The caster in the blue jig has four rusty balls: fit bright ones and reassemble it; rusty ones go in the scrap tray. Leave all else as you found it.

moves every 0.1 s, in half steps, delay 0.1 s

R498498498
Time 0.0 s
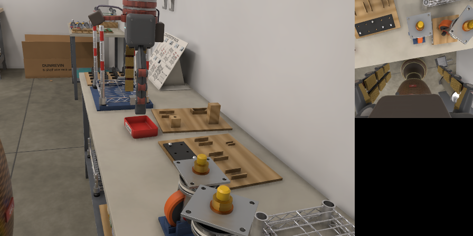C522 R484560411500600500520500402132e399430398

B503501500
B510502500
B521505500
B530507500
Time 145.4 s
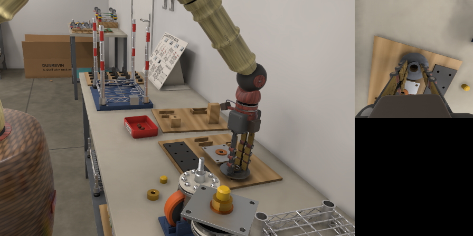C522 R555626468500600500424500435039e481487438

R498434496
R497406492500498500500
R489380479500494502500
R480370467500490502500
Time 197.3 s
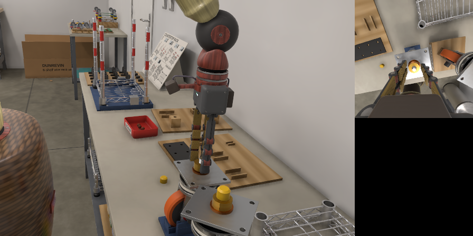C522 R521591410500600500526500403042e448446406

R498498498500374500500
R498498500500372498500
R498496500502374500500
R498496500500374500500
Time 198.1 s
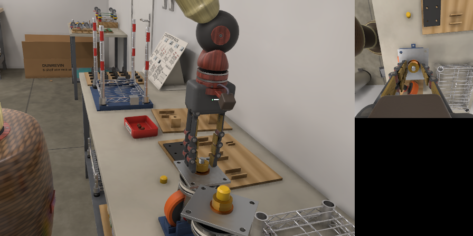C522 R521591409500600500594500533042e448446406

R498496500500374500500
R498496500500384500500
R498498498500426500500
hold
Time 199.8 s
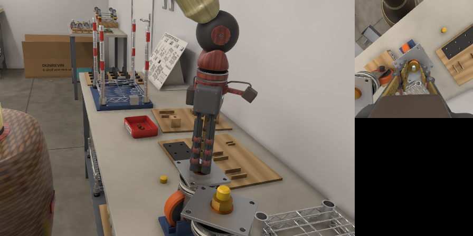C522 R521591409500600500524500597032e448446406

R498496500500610500500
R498496500500620500500
R498496500500622500500
R498496502500622500500
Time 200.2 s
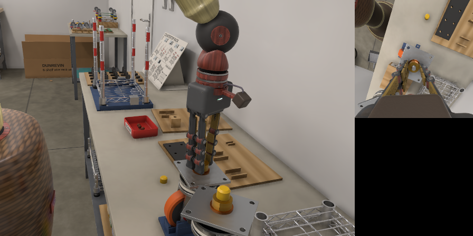C522 R521591409500600500570500571032e448446406

R498496502500624500500
R500496502500624500500
R500496502500622500500
R500496502500622500500
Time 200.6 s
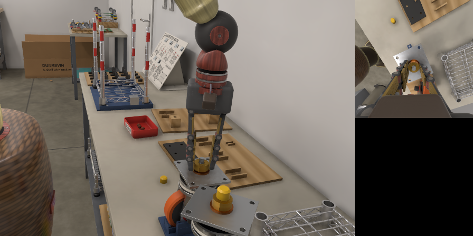C522 R521591409500600500599500483032e448446406

R500496502500622500500
R500496502500624500500
R502496500500624500500
R502496500500622500500
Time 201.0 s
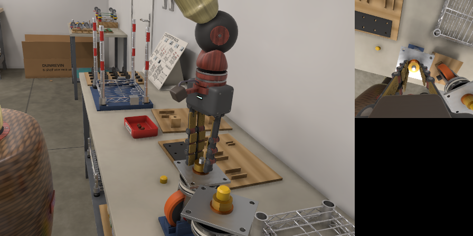C522 R521591409500600499553500415032e448446406

R502496500500622498500
R502496500500622498500
R502496500500624498500
R502496498500624498500
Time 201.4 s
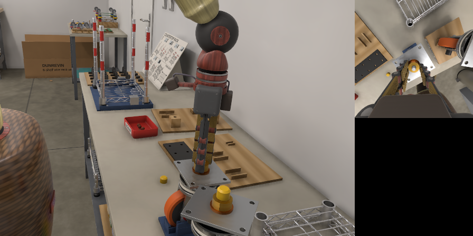C522 R521591409499600500471500404032e448447406

R502496498500622500500
R502496498498622500500
R500496498498614500500
R500496498498600500500
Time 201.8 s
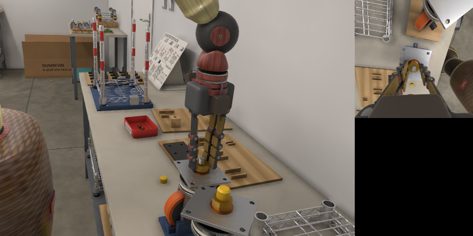C522 R521591409500600501414500449032e448447406

R500496498500584500500
R500496498500570500500
R500496498500558500500
R500496498500550500500
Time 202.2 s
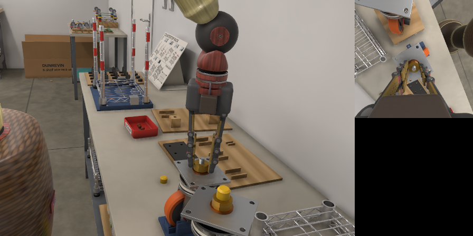C522 R521591410500600500401500513032e448447406

R498496498500540500500
R498496498500530500500
R498496498500518500500
hold
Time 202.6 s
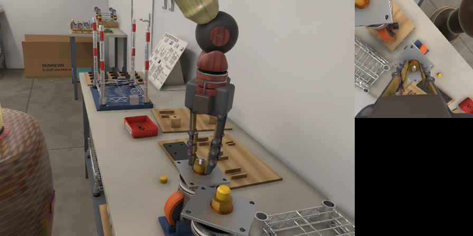C522 R521591409500600500409500542032e448446406

R498496498500506500500
hold
hold
R498496500500504500510
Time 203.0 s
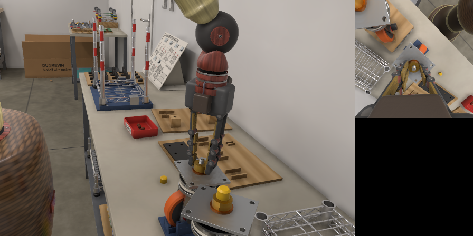C522 R521591409500600500412500547032e448446406

hold
R498494500
hold
hold
R498498498500500500500
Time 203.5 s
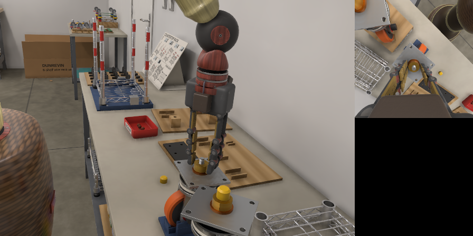C522 R521591409500600500412500548042e448446406

hold
hold
R498496500
R498486500
R498470500
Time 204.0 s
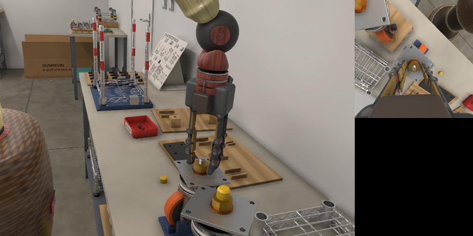C522 R521591409500600500412500548042e448446406

R498448500
R494436506500494500500
R487442523500482500500
R477460545500466500500
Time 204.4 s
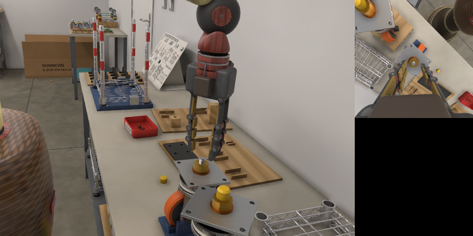C522 R520581410500600500411500546042e443443406

R467482572500448500500
R458498592500432500500
R449516607500420502500
R447532613500414500500
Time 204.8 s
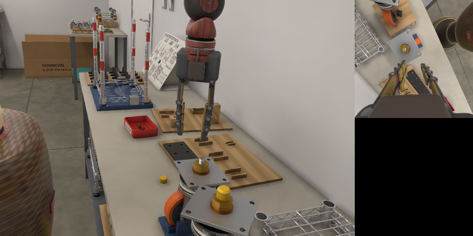C522 R514578425501600499400501509042e437440410

R449554609502418500500
R454574597502426500500
R461596580502438502500
R468610562502450502500
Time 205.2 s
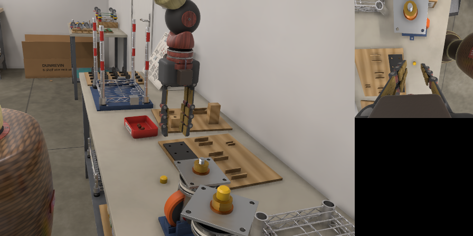C522 R505588445501600499408500461042e438443420

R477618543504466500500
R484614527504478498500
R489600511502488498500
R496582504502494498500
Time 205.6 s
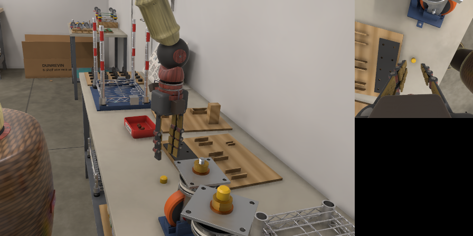C522 R500614456500600499423499436042e449454430

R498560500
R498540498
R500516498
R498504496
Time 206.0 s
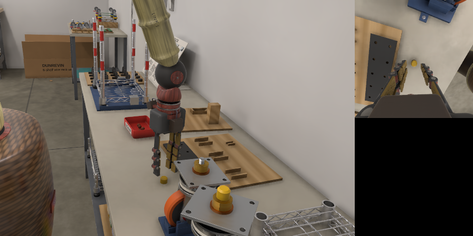C522 R500625456500600500424500435042e456463434

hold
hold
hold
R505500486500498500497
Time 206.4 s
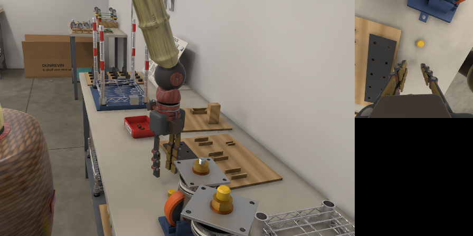C522 R500626456500600500424500435042e456463434

R510502471500498502500
R515506455500496502500
R517512453500496500500
R510524467
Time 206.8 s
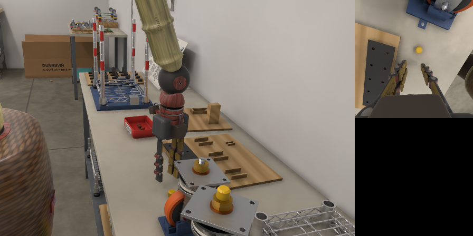C522 R502627450499600500425500434040e458464432

R503530484
R498522498
Re518510505
R498498498
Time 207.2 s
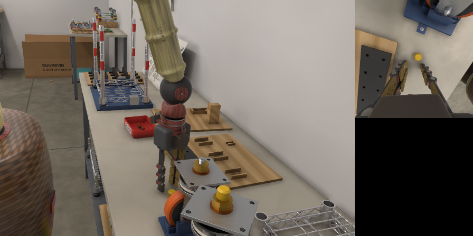C522 R504632447500600500426499433039e462468430

hold
hold
hold
R500496498500512500500
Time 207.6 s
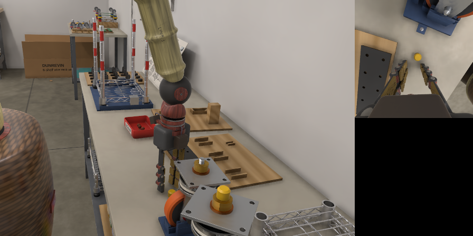C522 R503632447500600500425500433039e462468431

R500494494500526500500
R501494490500542500500
R503492486500552500500
R505494478500546500500
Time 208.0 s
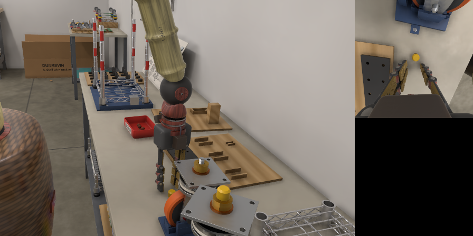C522 R504632446500600500413499450039e462468430

R510494471500530498500
R510500467
R510502469
R505502478500500500500
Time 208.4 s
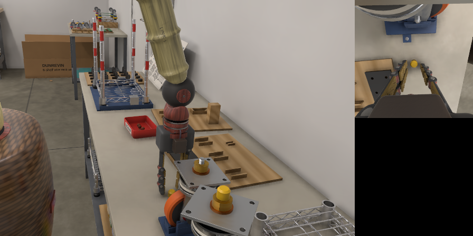C522 R506632441500600500406500467039e463467427

hold
hold
hold
R498496498500500500460
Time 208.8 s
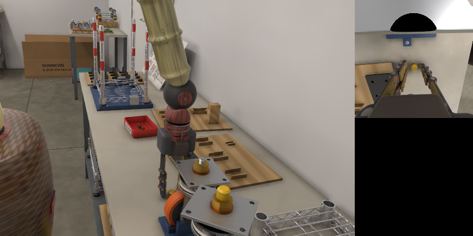C522 R507632439500600500406500467039e464468425

hold
hold
hold
hold
hold
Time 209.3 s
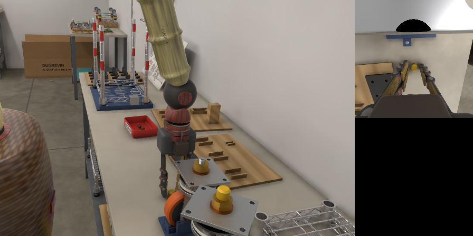C522 R507632439500600500406500467029e464468425

hold
hold
hold
hold
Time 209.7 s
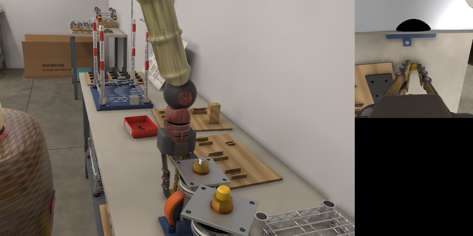C522 R507632439500600500406500467020e464468425

R498490498
R498478498
R498452498
R498422498
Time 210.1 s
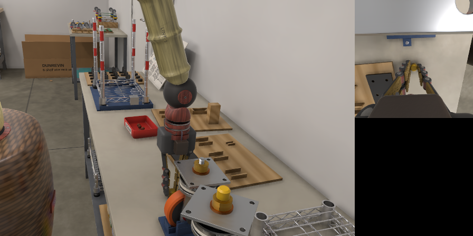C522 R506631439500600500406500467020e463467425

R500390496502496500500
R502368492500490500500
R507358482500478502500
R512356475500464502500
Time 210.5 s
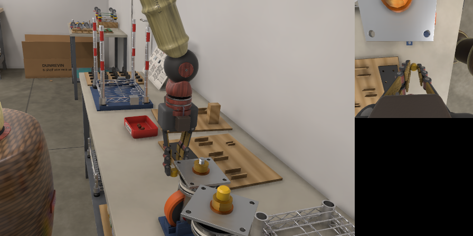C522 R507611438501600501407501464020e452454421

R520364461500442502500
R525376445500418502500
R532400432498400502500
R535428424498390500500
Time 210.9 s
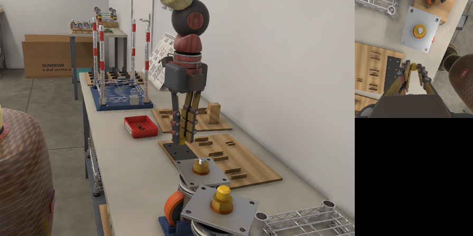C522 R510585431501600501426501432020e438441414

R535458424498388500500
R535478426500390500500
R528502436498404500500
R521526447498424500500
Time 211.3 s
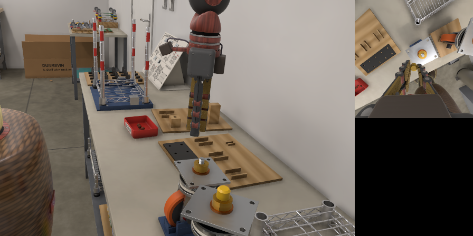C522 R517574417500600501493501400020e437439408

R512540465498448498500
R505540482500472498500
R502530494500490498500
R500514498
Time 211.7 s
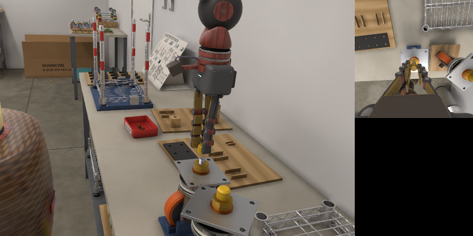C522 R521581409500600501532501405020e443442405

hold
hold
R498502500
R500508502
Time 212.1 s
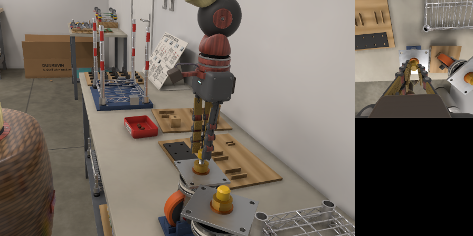C522 R521583409500600500533500406020e444443405

R500512502
R500512500
R500516500
R500516500
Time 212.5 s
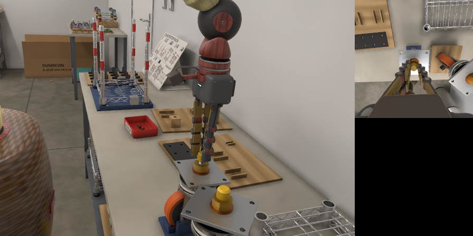C522 R521586409500600500533500406020e445444405

R500514500
R500518502
R502524502500500500500
R502528502
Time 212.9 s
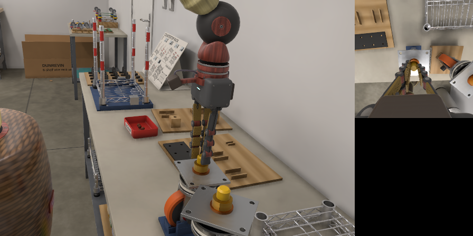C522 R521587409500600500533500406020e447445406

hold
hold
hold
R500512502
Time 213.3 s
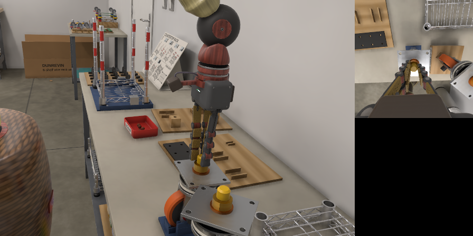C522 R521588409500600500533500406020e448446406

R500504502
R502498502
R502492502
hold
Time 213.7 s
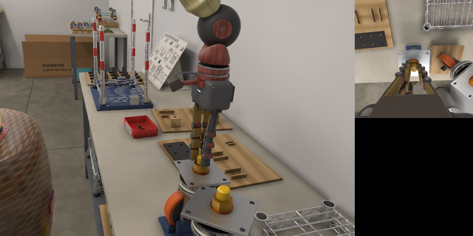C522 R521588409499600500533500406020e447446406

hold
R502494502500500498540
R502496502500500498540
R502496502502500498540
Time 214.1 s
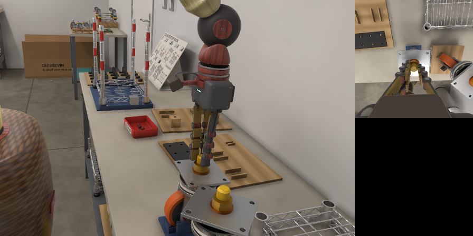C522 R521588409499600499533500406020e447445406

R502494502502500498540
R500480500500500498540
R496460500500500500540
R494426498500500500540
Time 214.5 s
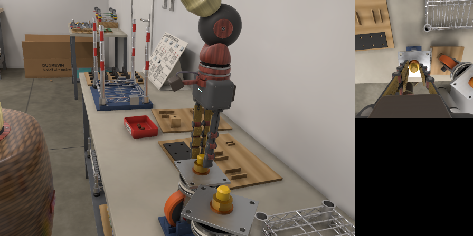C522 R522587410500600500533500406035e446445406

R492400498500500500540
R477380491500500500540
R455378485500500500539
R437398478
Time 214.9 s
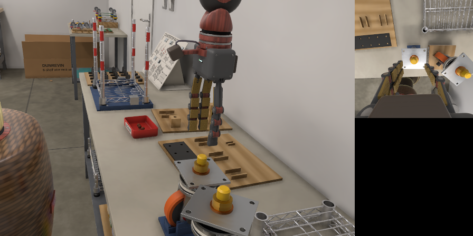C522 R520570409500600500533500406070e435437405

R429424476
R439450478
R459466485
R478484493
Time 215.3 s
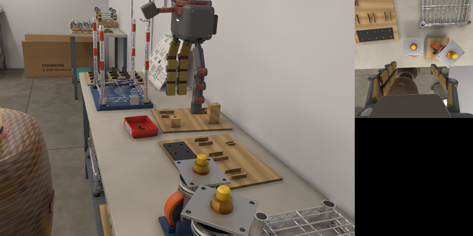C522 R507553405501600500533500406100e417430404

R490492495
hold
hold
hold
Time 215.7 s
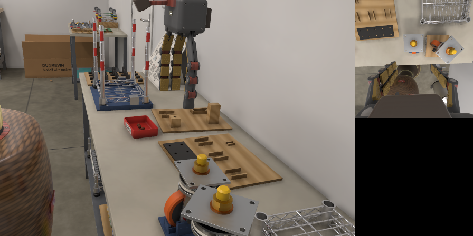C522 R505551404500600500533500406100e414429403

hold
hold
hold
hold
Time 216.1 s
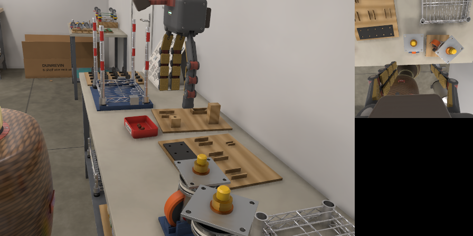C522 R504551404500600500533500406100e413429403

hold
hold
hold
hold
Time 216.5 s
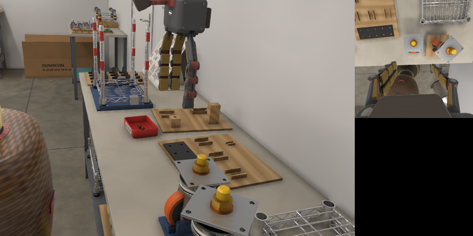C522 R504551404500600500533500406100e414429403

hold
hold
hold
hold
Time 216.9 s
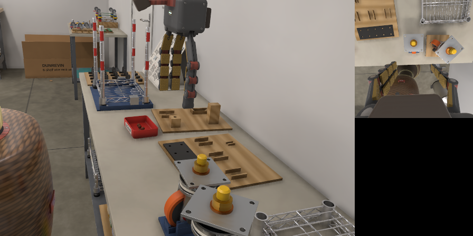C522 R504551404500600500533500406100e414429403

done
